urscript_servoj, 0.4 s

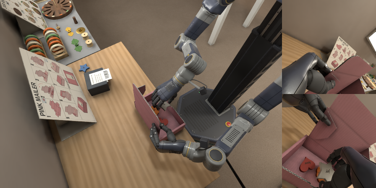R joints 9 27 -55 102 -11 -86 46, 493 -14 105, 15 -1 -99, 99 2 15, 55, tips 16 11 124, 21 80 126, 4 81 125, -12 74 122, -27 83 109. L joints 8 28 3 70 77 -67 6, 603 76 183, -2 -99 -17, -100 2 0, 3, tips 14 -29 124, 21 -47 125, 4 -47 125, -12 -47 121, -28 -49 109. Torso joints 598. Base. Camera 728 248 832, -21 -44 -87, -87 50 -5
servoj([0.1610, 0.4680, -0.9659, 1.7837, -0.1972, -1.4965, 0.8000]) # right
rq_move(110) # right
set_thumb([0.016, 0.011, 0.124]) # right
set_index([0.021, 0.080, 0.126]) # right
set_middle([0.004, 0.081, 0.125]) # right
set_ring([-0.012, 0.074, 0.122]) # right
set_little([-0.027, 0.083, 0.109]) # right
servoj([0.1411, 0.4920, 0.0583, 1.2135, 1.3389, -1.1630, 0.0979]) # left
rq_move(248) # left
set_thumb([0.014, -0.029, 0.124]) # left
set_index([0.021, -0.047, 0.125]) # left
set_middle([0.004, -0.047, 0.125]) # left
set_ring([-0.012, -0.047, 0.121]) # left
set_little([-0.028, -0.049, 0.109]) # left
set_torso([0.598])
set_base([0.000, 0.000, 0.0000])

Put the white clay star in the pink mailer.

servoj([0.0900, 0.5539, -0.8846, 1.5117, -0.0356, -1.3965, 0.8026]) # right
rq_move(150) # right
set_thumb([0.016, 0.031, 0.121]) # right
set_index([0.020, 0.067, 0.123]) # right
set_middle([0.005, 0.074, 0.124]) # right
set_little([-0.027, 0.082, 0.109]) # right
servoj([0.1420, 0.4895, 0.0588, 1.2167, 1.3378, -1.1642, 0.0984]) # left
rq_move(254) # left
set_thumb([0.011, -0.043, 0.120]) # left
set_index([0.020, -0.042, 0.123]) # left
set_middle([0.005, -0.039, 0.120]) # left
set_ring([-0.013, -0.046, 0.121]) # left
set_base([0.000, 0.000, 0.0001])
